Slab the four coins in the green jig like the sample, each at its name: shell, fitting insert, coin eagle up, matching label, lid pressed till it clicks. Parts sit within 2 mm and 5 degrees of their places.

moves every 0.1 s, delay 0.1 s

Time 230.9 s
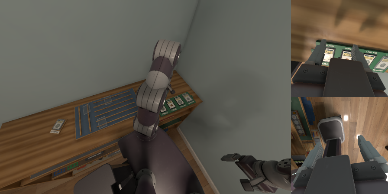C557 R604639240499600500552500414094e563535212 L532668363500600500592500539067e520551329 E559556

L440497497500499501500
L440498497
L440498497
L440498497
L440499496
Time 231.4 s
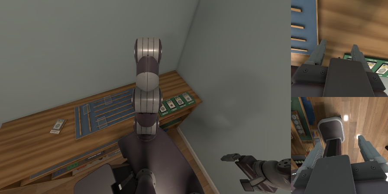C557 R604639240499600500552500414094e563535212 L502667362501600500592499540067e503549327 E559556

L440499496
L440500497
L440500497
L440501497
L441501496
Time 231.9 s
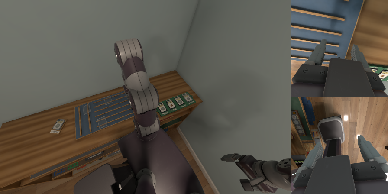C557 R604639240499600500552500414094e563535212 L471667361501600500592499540067e487551327 E559556

L440502496
L440503497
L440504497
L440506497
L443507496
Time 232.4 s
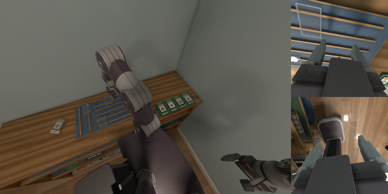C557 R604639240500600500552500414094e563535212 L441669359501600500592499540067e469558327 E559556

L451509497
L462510497
L477509498
L489507499
L496503500
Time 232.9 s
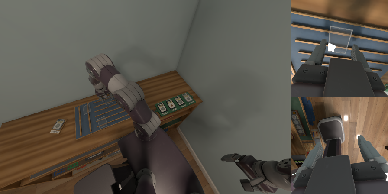C557 R604639240500600500552500414094e563534212 L424674358500600500592500540067e460566327 E559556

hold
hold
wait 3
L502499500
hold
hold
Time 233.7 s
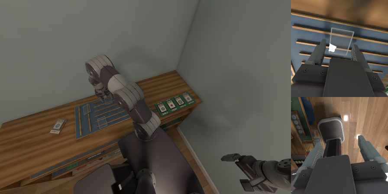C557 R604639240500600500552500414094e563535212 L424675358500600500592500540067e459566327 E559556

hold
L501504499500499500500
L502507500
L502508500
L501506500
L501504499
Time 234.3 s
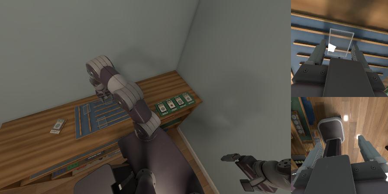C557 R604639240500600500552500414094e563534211 L424678358500600500591500541067e458568328 E559556

hold
L501500499
hold
hold
hold
L500499500500500500483
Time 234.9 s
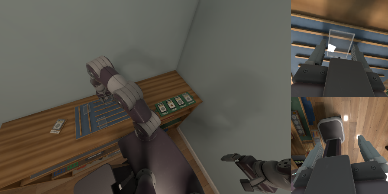C557 R604639240500600500552500414094e563534212 L424679358500600500591500541067e458568328 E559556

hold
L501499499
hold
hold
L501499500500500500490
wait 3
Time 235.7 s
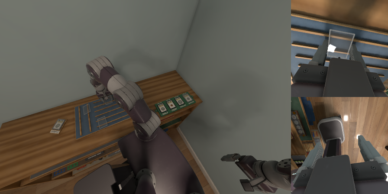C557 R604639240500600500552500414094e563535212 L424679359500600500591500541057e458569329 E559556

L502495499
L505491499
L515489499
L528489499
L542493500
L551496500
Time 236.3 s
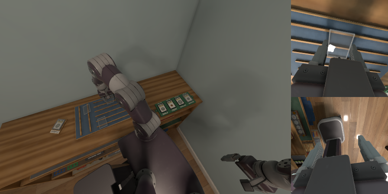C557 R604639240500600500552500414094e563534212 L432674358499600500591501541057e465562328 E559556

L555499499
L556499499
L556499499
L556499499
L557500499
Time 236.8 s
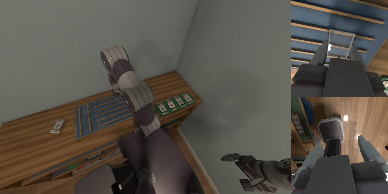C557 R604639240500600500552500414094e563535212 L460674358499600500591501541057e481556329 E559556

L556499499
L556499499
L557499499
L557499500
L556499500500501499500
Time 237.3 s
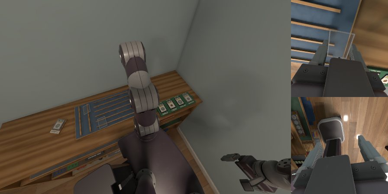C557 R604639240500600500552500414094e563535212 L492674358499600500591501541057e497553331 E559556

L557500499
L557500499
L557499499
L557499499
L556499499
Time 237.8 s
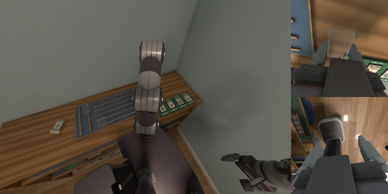C557 R604639240500600500552500414094e563535212 L518674358498600500591502540057e515553330 E559556

L556499499
L557499500
L557500500
L556500499
L556499499
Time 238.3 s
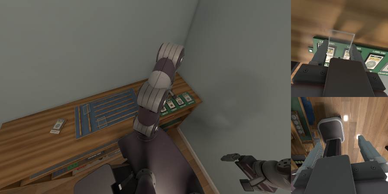C557 R604639240500600500552500414094e562535212 L546674358498600500591502540057e532556329 E559556

L556499499
L555500499
L547502499
L537503499
L523504500
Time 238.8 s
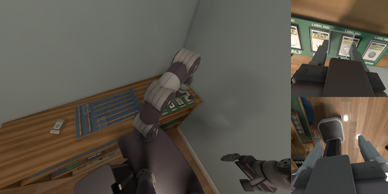C557 R604639240500600500552500414094e562535212 L573675358498600500591502540057e545563328 E559556

L511505500
L503504500
L500501500500501499500
hold
L500499499500500500500
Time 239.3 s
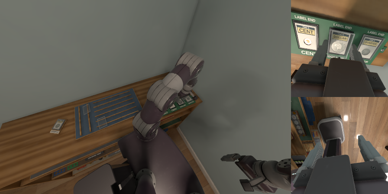C557 R604639240500600500552500414094e562535211 L577677358500600500592500540057e547564328 E559556

hold
hold
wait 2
L498499499
hold
hold
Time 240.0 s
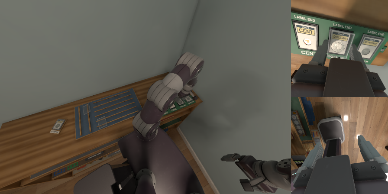C557 R604639240500600500552500414094e562535211 L577677358500600500592501540057e547564328 E559556

hold
L498502499
L498505499
L498506499
L499504499
L500502499
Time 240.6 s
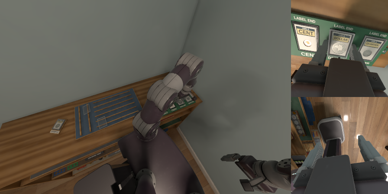C557 R604639240500600500552500414094e562535211 L577679357499600500592501540057e548566329 E559556

L500501499
hold
hold
hold
L499500499
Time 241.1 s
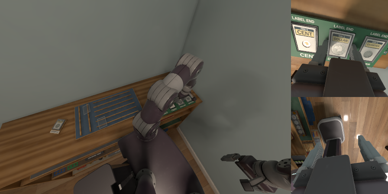C557 R604639240500600500552500414094e562535211 L577680357500600500592501540057e548566329 E559556

L499502499
L499505499
L499508499
L499510499
hold
hold
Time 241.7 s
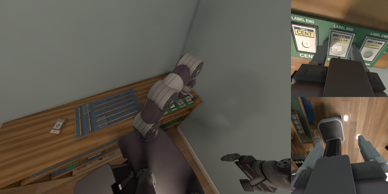C557 R604639241500600500552500414094e563535212 L577681358500600500592500540057e549567330 E559556

hold
L499502500
L499504499
hold
L498503499500500500510
hold
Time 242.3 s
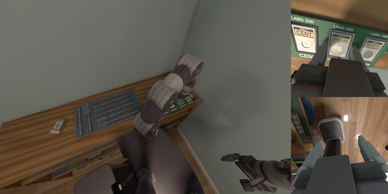C557 R604639240500600500552500414094e562535212 L577680358499600500592501540068e548567330 E559556

hold
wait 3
L499499500
L496494500
L486486499500500499500
L474481498501500499497
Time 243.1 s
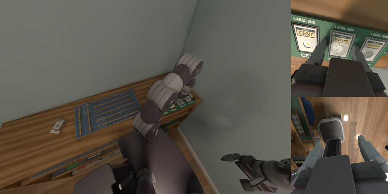C557 R604639240499600500552500414094e562535211 L574678357500600500592500540067e546564328 E559556

L459480498501499498500
L448482497501499498500
L443486497501499498500
L442489497
L441490497501500499500
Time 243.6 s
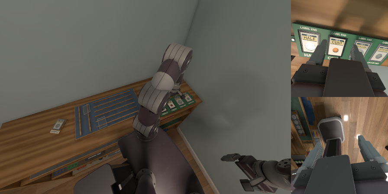C557 R604639240499600500552500414094e563535212 L549670356504600502591495541064e529553325 E559556

L440491497501500499500
L440493497501499499500
L440494497501499499500
L440495497501499499500
L440495497501499499500
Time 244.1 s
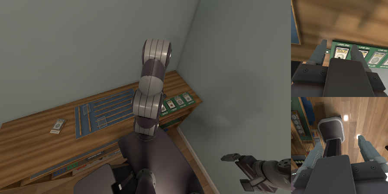C557 R604639240499600500552500414094e563535212 L519666355509600504590491542064e510547321 E559556

L440496497501499499500
L440496497501499499500
L440497497
L440498496501499500500
L440499497501499499500
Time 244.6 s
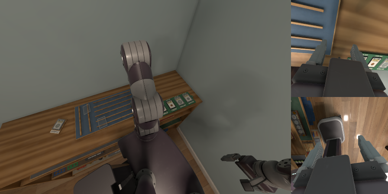C557 R604639240499600500552500414094e563535212 L489665354513599506589486543064e494548318 E559556

L440499497501499499500
L440499497
L440499497501500500500
L441500497501499499500
L441501497501499499500
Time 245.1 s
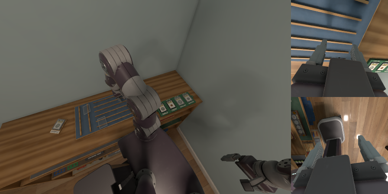C557 R604639240499600500552500414094e563535212 L458664353516598508588482544064e477552318 E559556

L441502497500499499500
L440504496500499499500
L441505496501499499500
L443507497501500499500
L452509497501500499500
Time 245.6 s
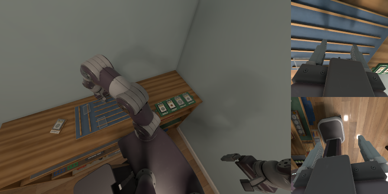C557 R604639240500600500552500414094e563535212 L428667351521597509587478544064e458563318 E559556

L462510498
L477509498
L489507499
hold
L500501500
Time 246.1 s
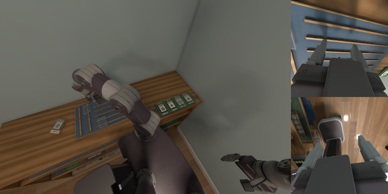C557 R604639240500600500552500414094e563534212 L416671351521597510587477544064e450571318 E559556

hold
hold
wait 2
L502499500
hold
L502499500
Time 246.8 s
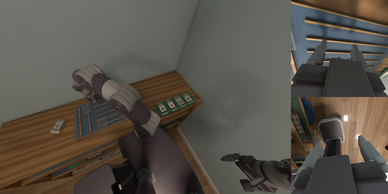C557 R604639240500600500552500414094e563535212 L417671351521597510587477544064e451571319 E559556

hold
hold
hold
B496501500
B485502500
L500499499 B470504500
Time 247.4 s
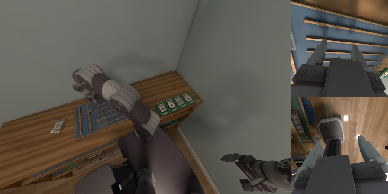C557 R604639240499600500552500414094e561535211 L416671351520597509587478545064e449571318 E559556

B456506500
B447507500
B446507500
B451507500
L504498501500500500500 B462505500
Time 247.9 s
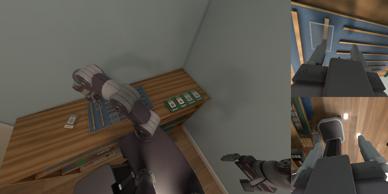C557 R605638241500600500552500414094e565534212 L418672351521597510587477544064e452571319 E559556

L505498501 B476503500
hold
hold
hold
hold
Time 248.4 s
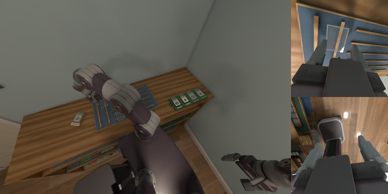C557 R604639240499600500552500414094e563535212 L417671351521597510587477545064e450571318 E559556

hold
hold
hold
hold
hold
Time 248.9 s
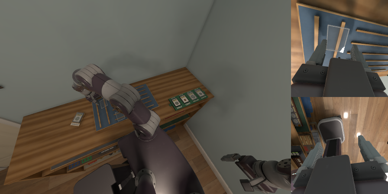C557 R604639240500600500552500414094e563534212 L417671351521597510586477545064e451571318 E559556

hold
hold
hold
hold
L499505499498500499500
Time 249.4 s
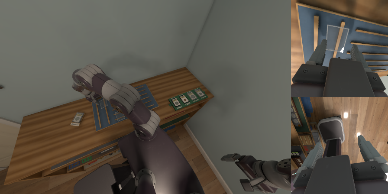C557 R604639240500600500552500414094e563535212 L417671351521597510586477545064e451571319 E559556

L498510499496501498500
L498514500
Re500501500 L500514500e493508505
L501510499
L501505499
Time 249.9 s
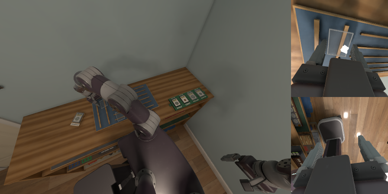C557 R604639240500600500552500415094e563535211 L416678351523597506586477544064e447576321 E559556

hold
L501500500
L501500500
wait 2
L501500500500500500486
hold
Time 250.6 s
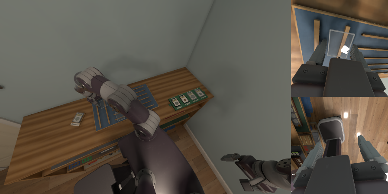C557 R604639240500600500552500414094e563535212 L416679351523597506586477545057e447576321 E559556

hold
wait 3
L502496500500500500490
L503492500
L512488500
L524488499500500501500
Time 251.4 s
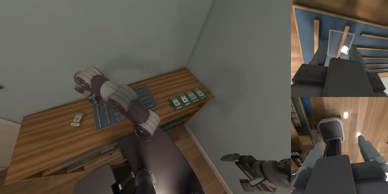C557 R604639240500600500552500415094e563535211 L417677351523597506586477545057e449574321 E559556

L540492500499501502500
L551496501
L556498502499501501500
L557499502499501502500
L557500501499501502500
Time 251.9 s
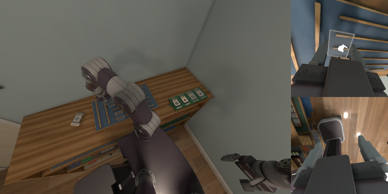C557 R604639240500600500552500414094e563535211 L439674351519598504588481544057e463562322 E559556

L557499500499500502500
L557499501
L557499501500501501500
L557499501499501501500
L557499501499501501500
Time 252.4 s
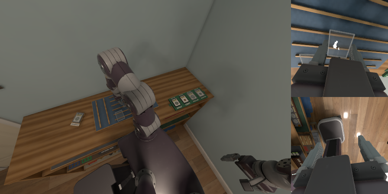C557 R604639240500600500552500414094e563535211 L468675352515599503589486543057e480555325 E559556

L557499501499501501500
L557499501500501502500
L557499501500501501500
L557499501499501501500
L557499501499501501500
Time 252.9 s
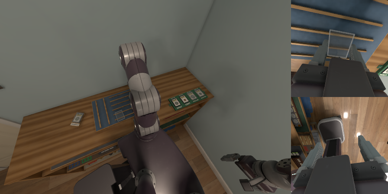C557 R604639240500600500552500414094e563535212 L497675353510599501590490542057e499552328 E559556

L557499501499501501500
L557499501499501501500
L557499502
L557499502499501501500
L557499501499501501500
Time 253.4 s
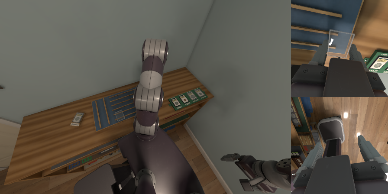C557 R604639240500600500552500414094e562535211 L529675353506600499591495541057e519552331 E559556

L558499501499501501500
L557498501499500501500
L557498501499500501500
L556499501499501501500
L548501501
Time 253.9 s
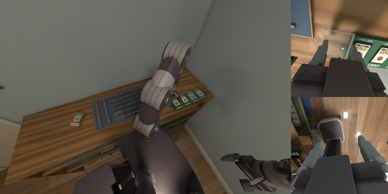C557 R604639240500600500552500414094e562535211 L555675354502600497592499540057e537556329 E559556

L538503501500501500500
L523504500500500500500
L511505500
L504503500
hold
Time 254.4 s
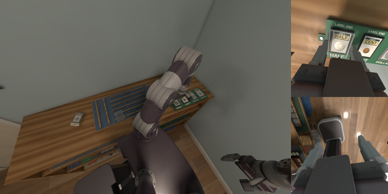C557 R604639240500600500552500414094e562535211 L569677354501600497592501539057e544560329 E559556

hold
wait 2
L499499499
L498499499
hold
hold
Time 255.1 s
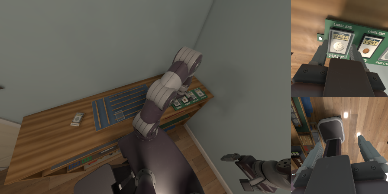C557 R604639240500600500552500414094e562535211 L569677354501600497592500539057e544560330 E559556

hold
L499502499
L498505500
L499506500
L499504499
L499502499
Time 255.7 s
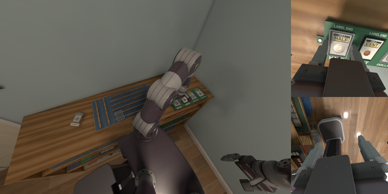C557 R604639240500600500552500414094e562535211 L569679354501600497592500539057e545562330 E559556

L499501499
hold
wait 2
L499501499
L500504499
L499506499
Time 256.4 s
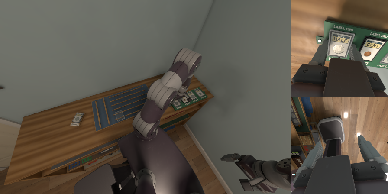C557 R604639240500600500552500414094e562535212 L569680355501600497592500539057e545562331 E559556

L499509499
L499510499499500500500
hold
hold
L500502500
L499503499
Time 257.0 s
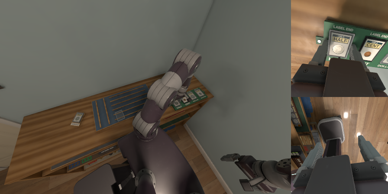C557 R604639241500600500552500414094e563535212 L569680355501600497592500539057e546563332 E559556

hold
L499503499500500500510
L499503499500500500508
hold
L500501499
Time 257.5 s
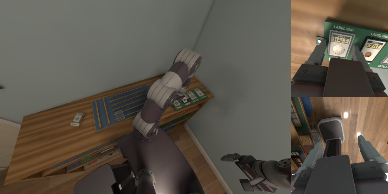C557 R604639240500600500552500414094e562535212 L569680355501600497592500539067e545562331 E559556

hold
hold
L499497499
L496493498
L487485496
L476481494
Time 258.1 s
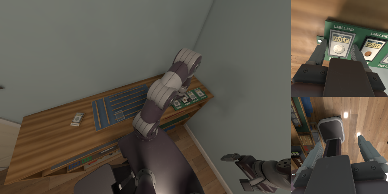C557 R604639240499600500552500414094e562535211 L567679354501600497592500539065e543560330 E559556

L463480491
L452482488500499501500
L447486487
L445489487500499501500
L445492487500499501500
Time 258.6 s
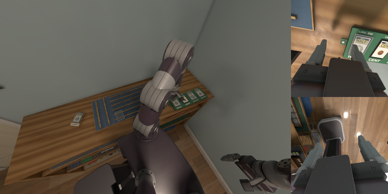C557 R604639240499600500552500414094e562535212 L546670349501600497592500540065e528549325 E559556

L444493486500499501500
L444495486501499501500
L444496486
L444497486500499502500
L444498485500498502500
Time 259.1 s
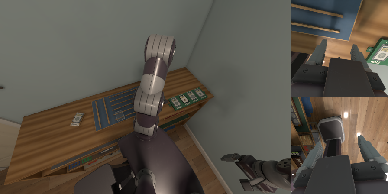C557 R604639240499600500552500414094e563535212 L518667342502600498591499542065e511544321 E559556

L444499484
L443499484
L444500484500499502500e468500489
Re498501499 L444502483e469503488
L444503482500499502500e467504491
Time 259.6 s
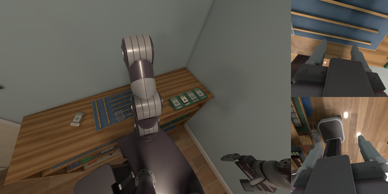C557 R604639240499600500552500414094e562535211 L489667334502600499590499544065e493543315 E559556

L445503482e466505493
L445506483500499502500e465507493
L446508483e465510493
L454511485500499502500e468512495
L465512488e474513497
